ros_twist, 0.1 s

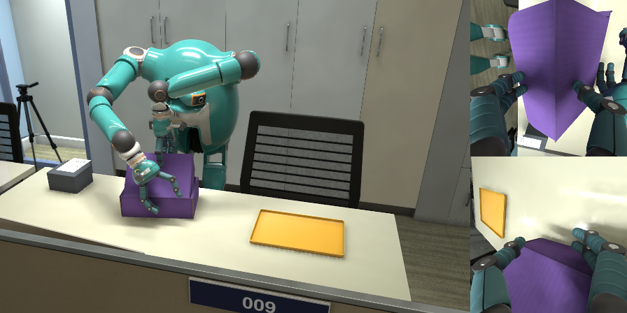R 630 61 83, 13 60 -79, 23 -79 -57, 74, tips 0 -46 146, 12 45 147, -12 45 147. L 491 16 178, -9 0 -100, 100 3 -9, 73, tips 0 47 145, 12 -45 146, -12 -42 146. Base. Camera 1747 442 762, -90 -13 -41, -15 99 2

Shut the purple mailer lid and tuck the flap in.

right_twist: {linear: {x: -0.013, y: -0.005, z: 0.002}, angular: {x: 0.00, y: 0.00, z: 0.00}}
right_gripper: {position: 0.075}
right_thumb: {thumb_x: 0.000, thumb_y: 0.000, thumb_z: 0.000}
right_index: {index_x: 0.000, index_y: 0.000, index_z: 0.000}
right_middle: {middle_x: 0.000, middle_y: 0.000, middle_z: 0.000}
left_twist: {linear: {x: 0.019, y: 0.001, z: -0.007}, angular: {x: 0.00, y: 0.13, z: 0.04}}
left_gripper: {position: 0.063}
left_thumb: {thumb_x: 0.000, thumb_y: 0.000, thumb_z: 0.000}
left_index: {index_x: 0.000, index_y: 0.000, index_z: 0.000}
left_middle: {middle_x: 0.000, middle_y: 0.000, middle_z: 0.000}
cmd_vel: {linear: {x: 0.000, y: 0.000}, angular: {z: 0.00}}
